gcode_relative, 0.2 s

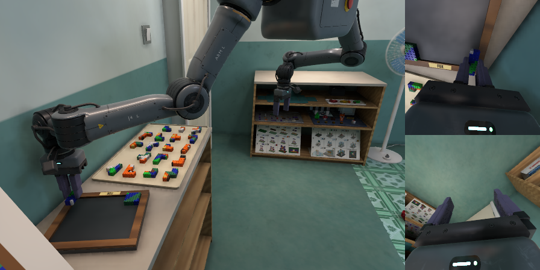R 267 -379 29, 0 0 -100, 0 100 0, 94. L 270 708 60, 0 0 -100, 66 75 0, 19. Base. Camera -403 839 481, 67 -62 -40, -69 -72 -2

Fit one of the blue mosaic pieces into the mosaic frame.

T2 G91 G1 X-2.2 Y0.6 Z-7.1 A0.0 B0.0 C0.0 S8.5
